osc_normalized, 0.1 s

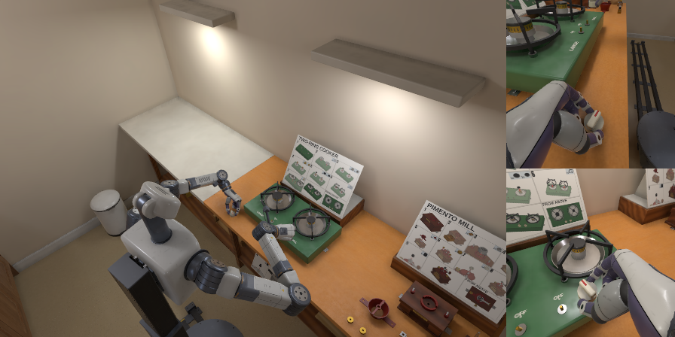R 562 -190 985, 47 34 -82, 59 -81 1, 16, tips 16 24 124, 16 66 125, 7 45 63, -10 42 56, -22 41 51. L 551 190 874, -55 -21 -81, -35 94 0, 16, tips 16 -25 124, 15 -67 125, 7 -45 65, -10 -42 57, -22 -41 52. Base. Camera -265 -845 2323, 53 53 -66, 63 -77 -11

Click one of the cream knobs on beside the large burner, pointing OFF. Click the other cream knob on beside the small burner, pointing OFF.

[0.036, 0.080, -0.023, 0.002, -0.007, -0.100, 0.96, 0.000, 0.000, 0.000, 0.000, 0.000, 0.000, 0.000, 0.000, 0.000, 0.003, 0.005, -0.006, 0.000, 0.000, 0.000, 0.000, 0.000, 0.000, 0.000, 0.000, 0.000, 0.98, 0.000, 0.000, 0.000, 0.000, 0.000, 0.000, 0.000, 0.000, 0.000, 0.000, 0.000, 0.000, 0.000, 0.000, 0.000, 0.000, 0.000, 0.000]
